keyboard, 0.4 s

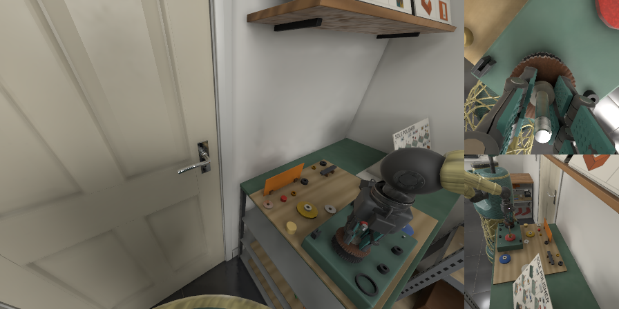R 336 416 225, 0 100 1, 85 0 -53, 23. Camera 561, 0 56 83, 100 0 0

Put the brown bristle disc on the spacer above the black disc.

> d1 f1 z19
